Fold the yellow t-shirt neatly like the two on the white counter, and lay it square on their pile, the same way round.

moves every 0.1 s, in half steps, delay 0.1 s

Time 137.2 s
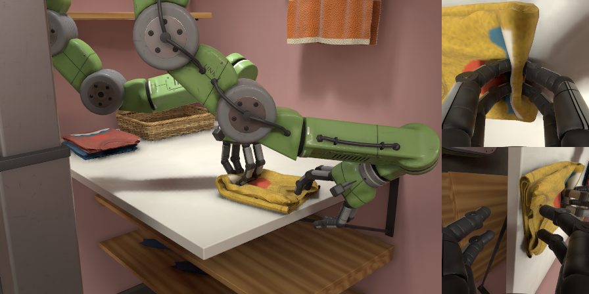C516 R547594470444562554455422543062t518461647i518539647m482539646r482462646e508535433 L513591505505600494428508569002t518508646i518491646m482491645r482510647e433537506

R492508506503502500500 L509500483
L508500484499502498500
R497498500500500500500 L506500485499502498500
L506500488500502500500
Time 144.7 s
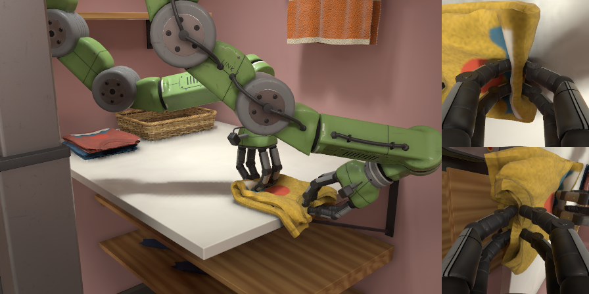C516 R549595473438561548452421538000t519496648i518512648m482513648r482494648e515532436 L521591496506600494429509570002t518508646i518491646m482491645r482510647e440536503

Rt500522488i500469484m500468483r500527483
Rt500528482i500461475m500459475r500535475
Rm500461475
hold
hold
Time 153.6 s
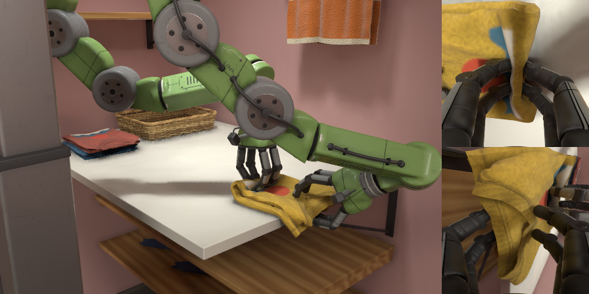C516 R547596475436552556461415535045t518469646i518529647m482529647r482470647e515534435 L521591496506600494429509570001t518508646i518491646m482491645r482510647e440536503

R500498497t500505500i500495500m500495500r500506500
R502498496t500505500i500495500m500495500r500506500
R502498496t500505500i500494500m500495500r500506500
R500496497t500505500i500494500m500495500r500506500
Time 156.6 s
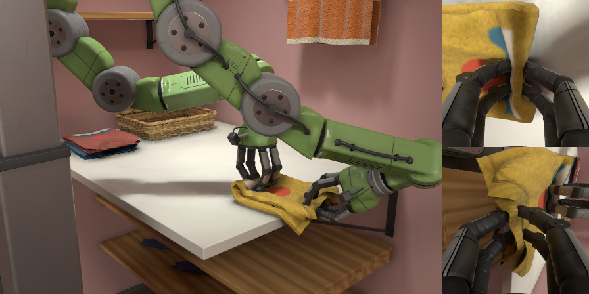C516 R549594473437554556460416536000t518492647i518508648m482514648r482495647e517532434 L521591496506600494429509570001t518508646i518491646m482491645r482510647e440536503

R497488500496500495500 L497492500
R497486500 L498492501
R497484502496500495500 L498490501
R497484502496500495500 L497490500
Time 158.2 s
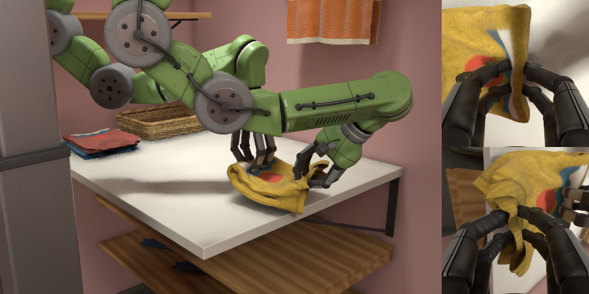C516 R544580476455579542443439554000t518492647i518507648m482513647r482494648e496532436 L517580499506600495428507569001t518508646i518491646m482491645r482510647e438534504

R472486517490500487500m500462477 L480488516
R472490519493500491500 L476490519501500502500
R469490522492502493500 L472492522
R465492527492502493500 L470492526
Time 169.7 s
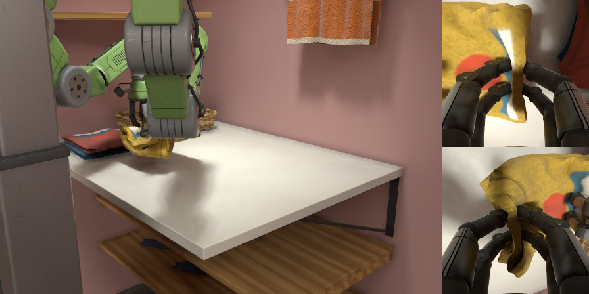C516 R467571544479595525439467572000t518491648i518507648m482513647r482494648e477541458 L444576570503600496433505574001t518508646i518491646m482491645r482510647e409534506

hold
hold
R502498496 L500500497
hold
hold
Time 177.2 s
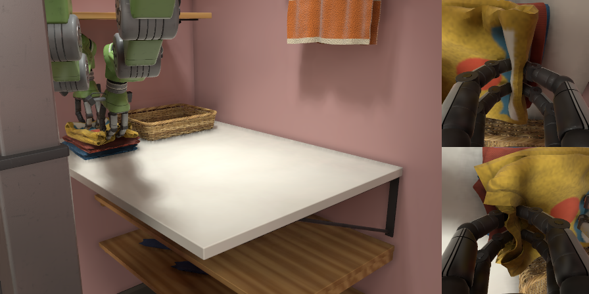C516 R416581584479595525438467571001t518490646i518507646m482513646r482492647e454517496 L392582611504600496434505575001t518508646i518491646m482491645r482510647e403530538

R504490492t500475500i500529500m500523500r500472499
R505490493t500483501i500522501m500519501r500477500
R505492493t500495500i500509500m500508500r500491500
R505494493i500501500m500501500r500499500
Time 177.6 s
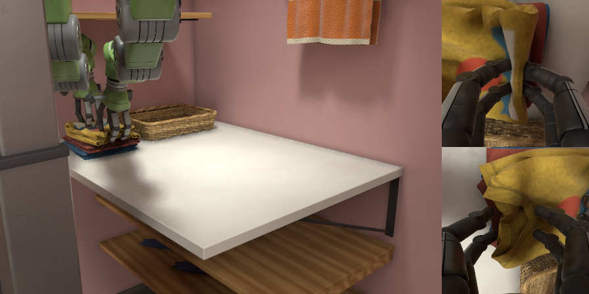C516 R416580583479595525438468571052t518466647i518534646m482535647r482465646e454518494 L392581611504600496434505575001t518508646i518491646m482491645r482510647e403530538

R504494492
R504494492
R505492493m500499500
R505494493
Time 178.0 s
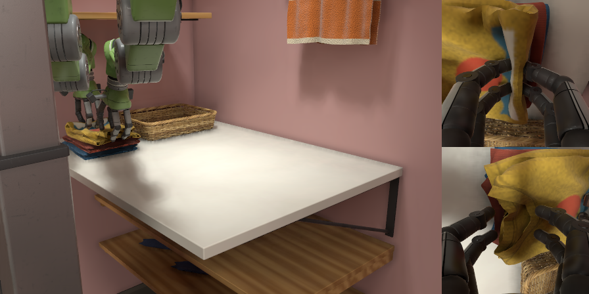C516 R417579582479595525438468571050t518467647i518533646m482534646r482466646e455520493 L392581611504600496434505575001t518508646i518491646m482491645r482510647e403530538

R505494491
R505494491
R505494493
R505496493
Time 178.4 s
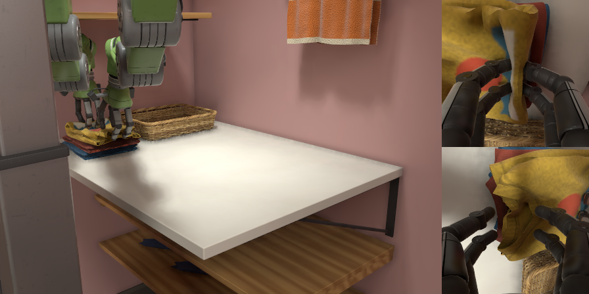C516 R419578581479595525438467571050t518467647i518533646m482533646r482466646e456521492 L392581611504600496434505575001t518508646i518491646m482491645r482510647e403530538

R504496492
R505494493
R503494495
hold
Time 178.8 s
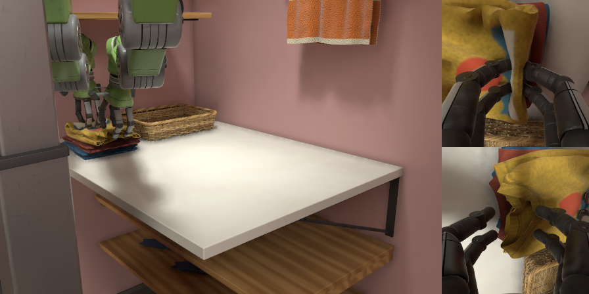C516 R419577580479595525438467571050t518467647i518533646m482533646r482466646e456522491 L392581611504600496434505575001t518508646i518491646m482491645r482510647e403530538

R501498494
hold
R500500497
hold
R500498497t500497500i500503500m500503500r500498500 Lt500476486i500532480m500532481
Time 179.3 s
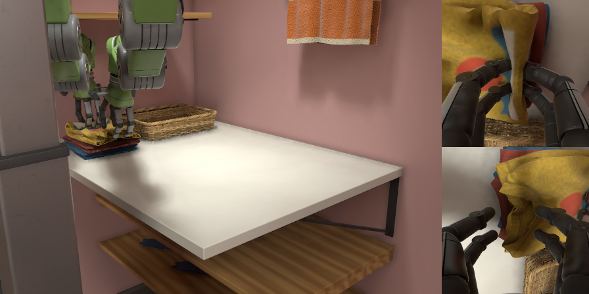C516 R420577580479595525438468571050t518467647i518533646m482533646r482466646e456522491 L392581611504600496434505575001t518508646i518491646m482491645r482510647e403530538

R503490495t500491500i500509500m500508500r500492500 L500500497t500488492i500519489m500519489r500478487
R505480491t500486500i500514500m500514500r500486500 L499496496t500511499i500493499m500493499r500505498
R510474487t500483500i500517500m500517500r500483500 L499494498t500524501i500473501m500473501r500525500
R512474483t500483500i500518500m500518500r500482500 L496494501t500529501i500469502m500470502r500529500
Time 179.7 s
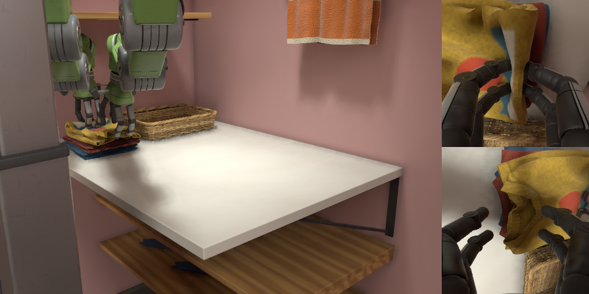C516 R421574579479595525438467571077t518453647i518546647m482546647r482454647e457523490 L392581611504600496434505575018t518519646i518484645m482484645r482516646e403529538

R517474479t500485500i500518500m500518500r500482500 L496494501t500522500i500472501m500470501r500526500
R521472476t500484500i500519500m500518500r500482500 L496494501t500509500i500481499m500479499r500511500
R528472468497500500500t500486501i500517500m500517500r500483500 L497494502i500488499m500487499
R536472462496500498500 L495496504i500499500m500495499r500499500
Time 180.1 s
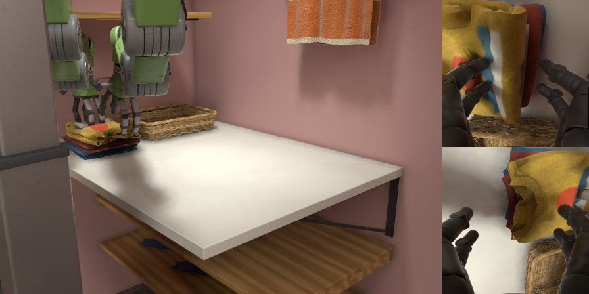C516 R425568574479595524438468572122t518432647i518570647m482569647r482431647e460526486 L391580612504600496434505575067t518539647i518456646m482454646r482540646e402529539

R546472459496500495500t500494500 L494496502i500505501m500506501
R553472454t500496499 L496496501i500507501m500509501r500499500
R559474449496500498500t500498499 L497494502
R564478445495500497500 L495494504
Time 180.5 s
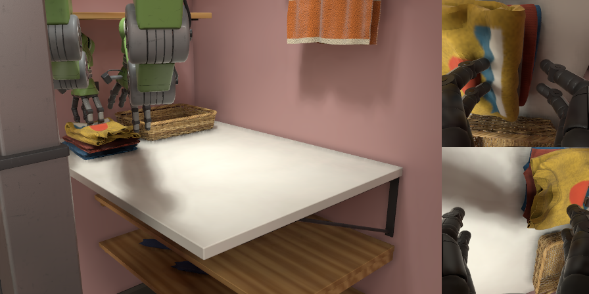C516 R436563565480595523438470572126t518426647i518574647m482574647r482426647e465530480 L390580613504600496434506575062t518539647i518461647m482460647r482539646e402528540

R565484444493500495500 L494496502m500502500
R565488444493500495500 L494496502
R565492444493500495500 L494496502
R565494444493500495500 L495494504
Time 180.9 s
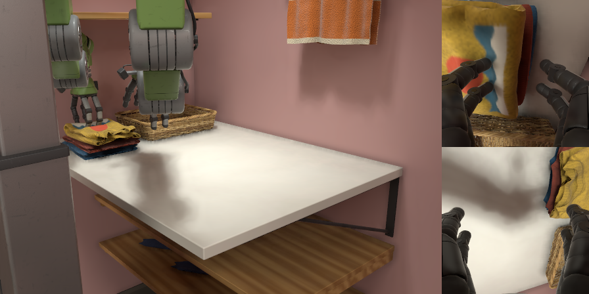C516 R450560554483596520437474573126t518426647i518574647m482574647r482426647e470533472 L389579614504600496434505575061t518539647i518461647m482461647r482539646e401528541

R567494442493498495500 L497496502
R568494441493498495500 L496496501
R568494441493498495500 L494494502
R570494443492500493500 L494494502
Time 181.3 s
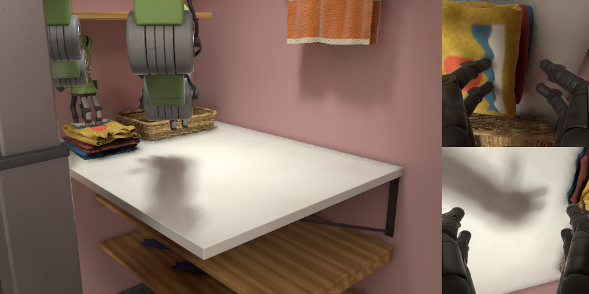C516 R464559542486597517435478573126t518426647i518574647m482574647r482426647e475534464 L388579615504600496434506575061t518539647i518461647m482461647r482539646e401527542

R570496443492500493500 L495496504
R568498444493498495500 L497496502
R566498445493498495500 L497496500
R566496445493500495500 L499496498
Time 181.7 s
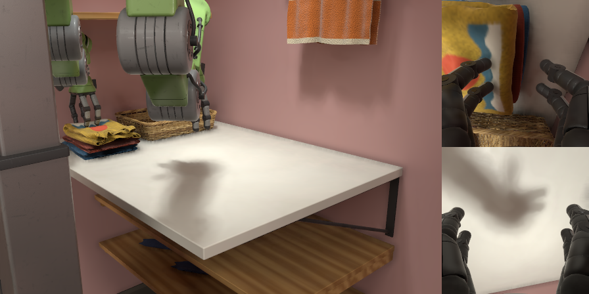C516 R478558531489598513434483573126t518426647i518574647m482574647r482426647e478532455 L387578616504600496434505575061t518539647i518461647m482461647r482539646e401526543

R565498447493500495500 L499496498
R563498448493498495500
R560498450493498495500 L500496497
R559500451 L500496497
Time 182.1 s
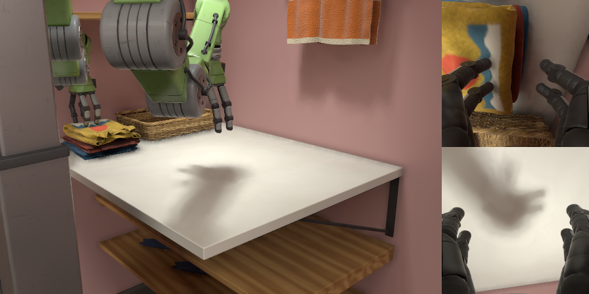C516 R492557521491599510433487573126t518426647i518574647m482574647r482426647e479528448 L387578616504600496434505575061t518539647i518461647m482461647r482539646e400526543

R557500456496500495500
R551500458493500495500
R546500461 L500496497
R543500464496500495500
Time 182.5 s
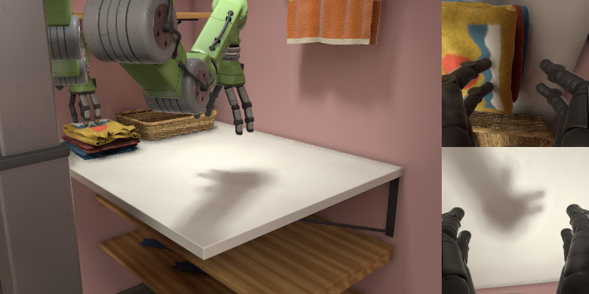C516 R504557512493600507433491573126t518426647i518574647m482574647r482426647e480525443 L387577616504600496434505575061t518539647i518461647m482461647r482539646e400526543

R540500466
R533498471498498497500 L499496498
R521498481
hold
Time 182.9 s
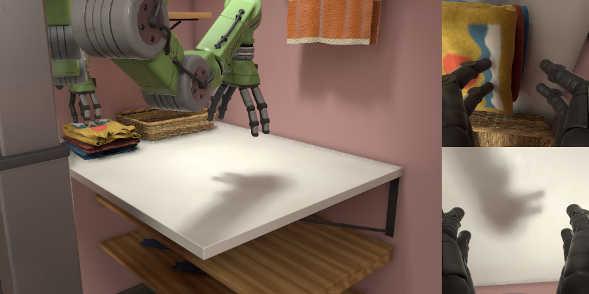C516 R510557508495600506432493573126t518426647i518574647m482574647r482426647e480524441 L387577616504600496434505575061t518539647i518461647m482461647r482539646e400526544

R500500497
L500498497
hold
hold
L502498496
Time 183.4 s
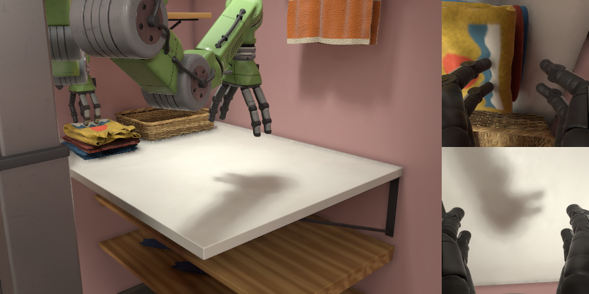C516 R510557508495600505432493573126t518426647i518574647m482574647r482426647e480524441 L387577616504600496434505575061t518539647i518461647m482461647r482539646e400526544

hold
L502496496
hold
hold
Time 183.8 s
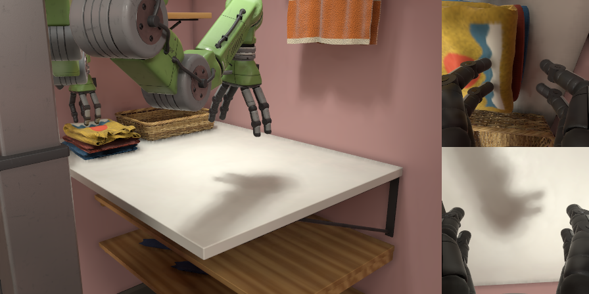C516 R510557508495600505432493573126t518426647i518574647m482574647r482426647e480524441 L388577616504600496434505575061t518539647i518461647m482461647r482539646e401526543

hold
L499496496501498502500t500505500i500495500m500495500r500505500
L499494496504498505500
L500492497507500505500
L502492496507500505500
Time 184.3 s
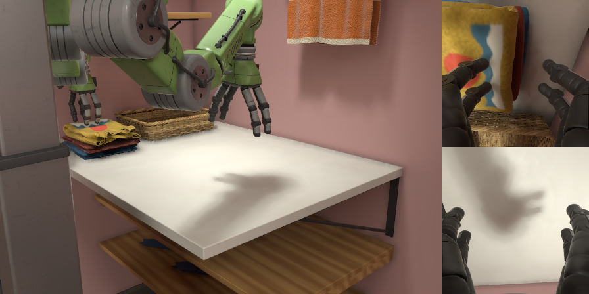C516 R510557508495600505432493573126t518426647i518574647m482574647r482426647e480524441 L388576616501600498433502574070t518543647i518457647m482457647r482543647e401527542

L502492496507498505500
L502492496508498507500
L502490496509496508500
L502492493511494507500
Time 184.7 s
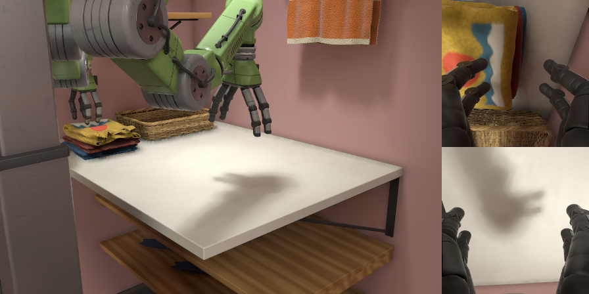C516 R510557508495600505432493573126t518426647i518574647m482574647r482426647e480524441 L388575615497600504432495573071t518544647i518457647m482457647r482543646e403528539

L502492493512492509500
L504492492512490509500
L505492493515488509500
L507492492516488510500
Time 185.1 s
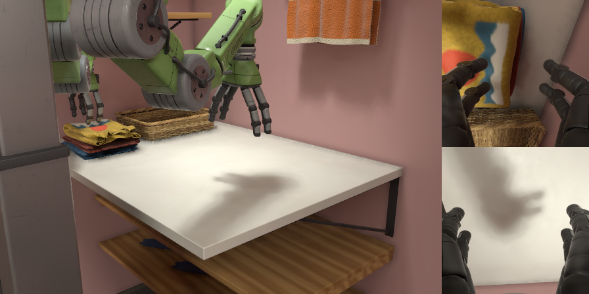C516 R510557508495600505432493573126t518426647i518574647m482574647r482426647e480524441 L388573615490599512428484567071t518544647i518457647m482457647r482543646e405531533

L505492491516488510500
L507492489516488510500
L507490489516484508500
L509490488517478505500
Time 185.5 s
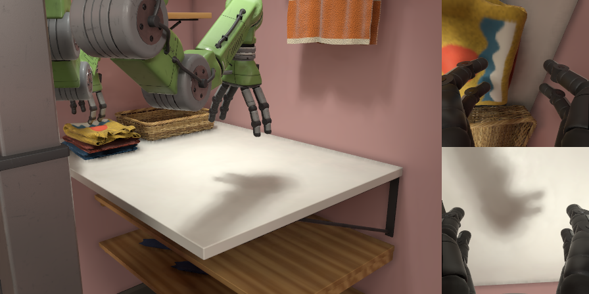C516 R510557508495600505432493573126t518426647i518574647m482574647r482426647e480524441 L390572613481596522423472557071t518544647i518457647m482457647r482543646e407535526

L510488484518474504500
L512486483518470501500
L515484480520468500500
L517486476520468497500
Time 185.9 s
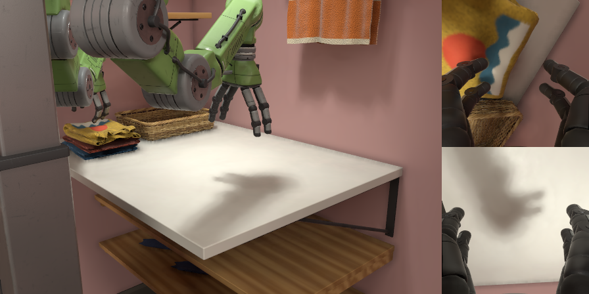C516 R510557508495600505432493573126t518426647i518574647m482574647r482426647e480524441 L393569610473591531413463533071t518544647i518457647m482457647r482543646e408537519

L519486475520468497500
L519486475519468498500
L520490474518468496500
L522492473516468495500
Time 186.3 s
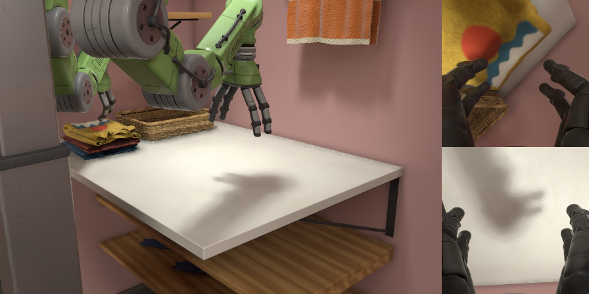C516 R510557508495600505432493573126t518426647i518574647m482574647r482426647e480524441 L396566606468588536408463510071t518544647i518457647m482457647r482543646e409539512

L525492470515468490500
L528492468514468489500
L530494464513468487500
L530494464512470486500
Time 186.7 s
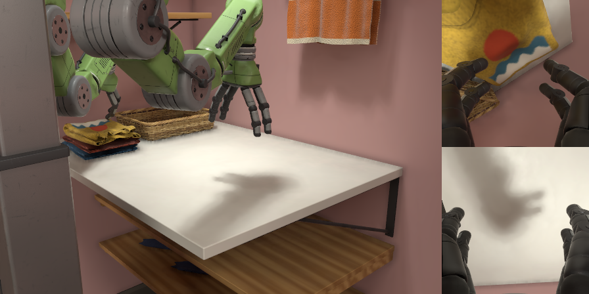C516 R510557508495600505432493573126t518426647i518574647m482574647r482426647e480524441 L402565600466586538406469484071t518544647i518457647m482457647r482543646e409540506

L529496462512470486500
L530496464511472489500
L527498466510474490500
L525500470509474488500
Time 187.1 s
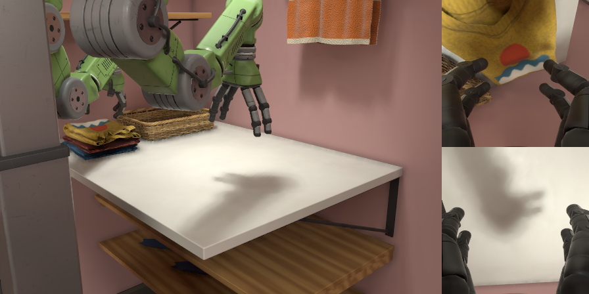C516 R510557508495600505432493573126t518426647i518574647m482574647r482426647e480524441 L409564592465586538410481460071t518544647i518457647m482457647r482543646e407541502

L523500471507474487500
L521498476506478488500
L520498477506480488500
L518500478504480489500
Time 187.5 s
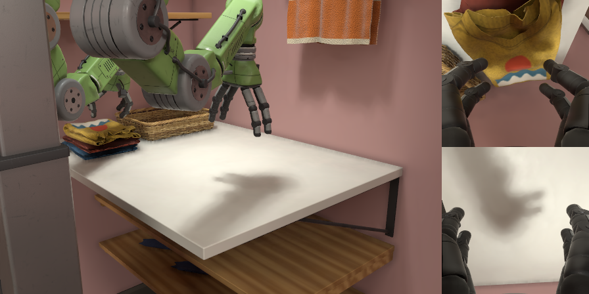C516 R510557508495600505432493573126t518426647i518574647m482574647r482426647e480524441 L413564588466587537416490447071t518544647i518457647m482457647r482543646e406541500

L516500478504480489500
L514500482503482490500
L512500483503486490500
L510500484504488492500
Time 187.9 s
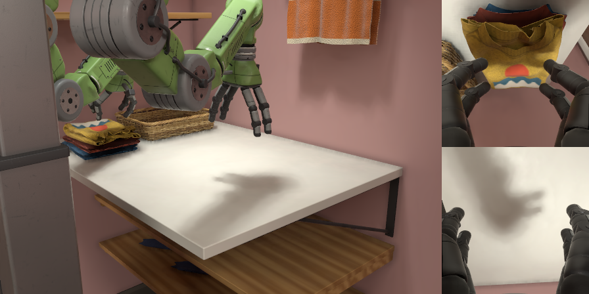C516 R510557508495600505432493573126t518426647i518574647m482574647r482426647e480524441 L417565584468588535423497436071t518544647i518457647m482457647r482543646e406541499

L505500491502492496500
L502500496
hold
hold
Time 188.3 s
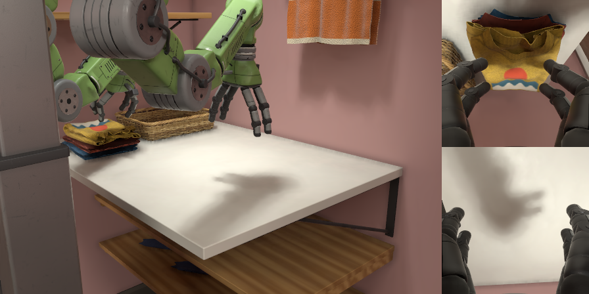C516 R510557508495600505432493573126t518426647i518574647m482574647r482426647e480524441 L418565583468588535425499434071t518544647i518457647m482457647r482543646e405541499

hold
hold
L499500498
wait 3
L497504500498500497500
L496508501495500494500
L496514501492500493500
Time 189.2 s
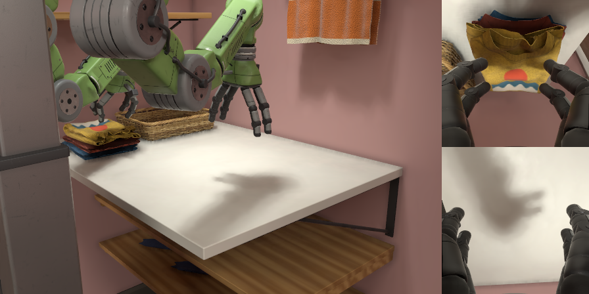C516 R510557508495600505432493573126t518426647i518574647m482574647r482426647e480524441 L417566583470589533425499434071t518544647i518457647m482457647r482543646e406541499

L494516499491500492500
L494518499490500490500
L496518501489500489500
L494518502489500489500
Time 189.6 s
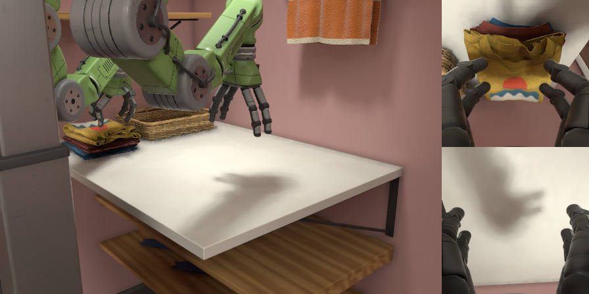C516 R510557508495600505432493573126t518426647i518574647m482574647r482426647e480524441 L417570583476594526425499434071t518544647i518457647m482457647r482543646e407541500

L493518501489500489500
L494518499490500490500
L496516501490500490500
L496516501491500492500
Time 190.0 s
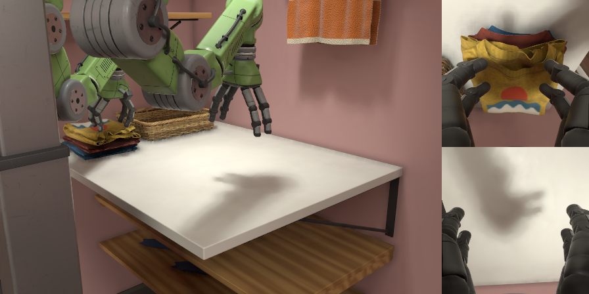C516 R510557508495600505432493573126t518426647i518574647m482574647r482426647e480524441 L416574584483597519425500434071t518544647i518457647m482457647r482543646e408542503

L497512500492500493500
L498506497
L499500498
hold
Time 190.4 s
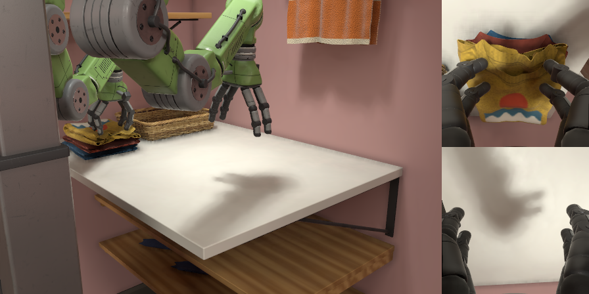C516 R510557508495600505432493573126t518426647i518574647m482574647r482426647e480524441 L415576584486598515425500434071t518544647i518457647m482457647r482543646e408542504

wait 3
L499504498
L499508498
L500508497
L500508497
